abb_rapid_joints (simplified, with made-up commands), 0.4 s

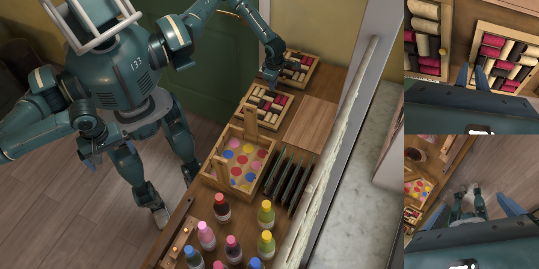R joints 115 39 -86 119 -63 97 -97, 333 -115 352, 0 0 -100, 0 -100 0, 110. L joints 87 130 -116 117 78 -65 25, 119 549 60, -2 0 -100, 58 -81 -2, 17. Torso joints 489. Base. Camera 968 6 1221, -55 13 -82, 42 90 -13
T_ROB_R: MoveAbsJ [115.0,38.7,-85.8,119.3,-63.1,97.2,-96.9], v10, fine, tool0;
T_ROB_R: g_MoveTo 110.0;
T_ROB_L: MoveAbsJ [86.6,129.5,-116.2,116.5,77.8,-64.6,25.0], v10, fine, tool0;
T_ROB_L: g_MoveTo 17.2;
Set_torso [489.1];
Set_base [0.0,0.0,0.0];

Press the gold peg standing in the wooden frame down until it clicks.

T_ROB_L: g_MoveTo 0.2;
Set_base [-0.1,0.1,0.0];
